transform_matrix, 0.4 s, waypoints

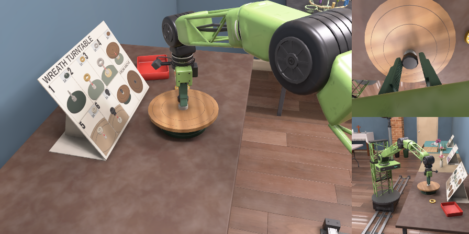R 1132 33 92, 0 0 -100, 91 -41 0, 41. Base. Camera 337 467 702, 71 -36 -60, -47 -88 -3
matrix: 0.413 0.911 -0.001 1.132 0.911 -0.413 0.005 0.033 0.004 -0.003 -1.000 0.092; gripper: 0.041
base: 0.000 0.000 0.000

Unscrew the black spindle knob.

matrix: 0.262 0.965 0.006 1.132 0.965 -0.262 0.003 0.034 0.004 0.004 -1.000 0.092; gripper: 0.000
